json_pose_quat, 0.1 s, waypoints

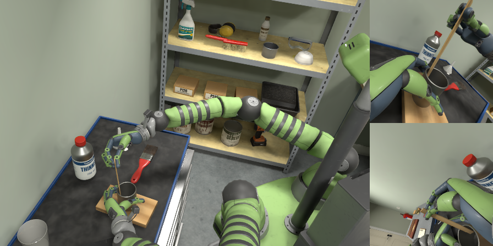R 304 580 243, -86 51 -5, 52 85 -12, 0, tips 14 31 147, 23 45 143, 6 47 143. L 291 540 66, 60 -65 -47, -76 -64 -8, 76, tips 14 8 144, 24 -82 144, 6 -84 144. Camera -391 747 1025, 66 -39 -65, -44 -89 9
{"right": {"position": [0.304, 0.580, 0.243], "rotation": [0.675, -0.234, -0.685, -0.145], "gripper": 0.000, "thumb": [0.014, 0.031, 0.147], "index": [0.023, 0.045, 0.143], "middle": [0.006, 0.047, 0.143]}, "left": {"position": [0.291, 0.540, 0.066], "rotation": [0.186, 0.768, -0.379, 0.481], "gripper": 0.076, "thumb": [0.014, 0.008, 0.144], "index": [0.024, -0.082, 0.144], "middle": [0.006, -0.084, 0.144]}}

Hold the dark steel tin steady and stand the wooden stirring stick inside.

{"right": {"position": [0.304, 0.583, 0.216], "gripper": 0.001, "thumb": [0.016, 0.046, 0.145], "index": [0.021, 0.036, 0.139], "middle": [0.006, 0.042, 0.141]}, "left": {"position": [0.291, 0.539, 0.066], "rotation": [0.185, 0.770, -0.381, 0.477], "gripper": 0.062, "thumb": [0.015, 0.003, 0.145], "index": [0.023, -0.077, 0.143], "middle": [0.006, -0.082, 0.143]}}
